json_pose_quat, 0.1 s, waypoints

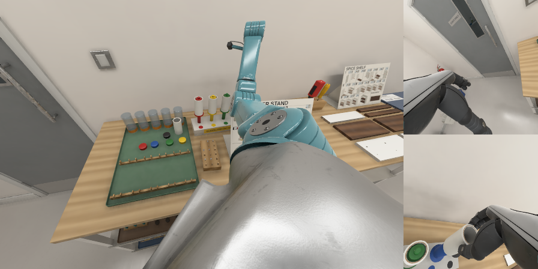R 270 -797 329, 1 0 -100, 12 -99 0, 42, tips 15 19 124, 21 75 125, 4 75 124. L 458 334 529, 0 0 -100, -100 0 0, 96, tips 15 12 123, 21 -106 124, 4 -106 125. Base. Head -58 46. Camera 78 -68 617, 37 -59 -72, -85 -53 0
{"right": {"position": [0.270, -0.797, 0.329], "rotation": [0.000, -0.998, -0.060, -0.006], "gripper": 0.042, "thumb": [0.015, 0.019, 0.124], "index": [0.021, 0.075, 0.125], "middle": [0.004, 0.075, 0.124]}, "left": {"position": [0.458, 0.334, 0.529], "rotation": [0.000, 0.707, -0.707, 0.001], "gripper": 0.096, "thumb": [0.015, 0.012, 0.123], "index": [0.021, -0.106, 0.124], "middle": [0.004, -0.106, 0.125]}, "base": [0.000, 0.000, 0.000], "head": [-1.015, 0.799]}

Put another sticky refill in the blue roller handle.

{"right": {"position": [0.269, -0.796, 0.302], "rotation": [-0.002, -0.998, -0.060, -0.001], "gripper": 0.027, "thumb": [0.018, 0.044, 0.118], "index": [0.020, 0.057, 0.121], "middle": [0.004, 0.068, 0.123]}, "left": {"rotation": [0.000, 0.707, -0.707, 0.000]}, "head": [-1.008, 0.798]}
